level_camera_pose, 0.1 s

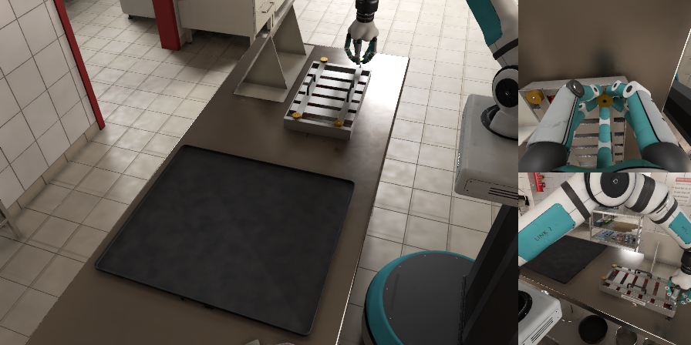R 330 853 1470, 0 100 0, 21 0 -98, 21, tips 0 -19 146, 17 -6 146, 11 15 146, -11 15 146, -17 -6 146. Base. Camera 933, -3 69 72, 100 4 0
R582713618500600500521500402021t500500500i500500500m500500500r500500500l500500500 B500500500

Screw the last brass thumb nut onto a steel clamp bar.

R584714617500600500521500402007t500510495i486505492m492488492r508488493l513504493
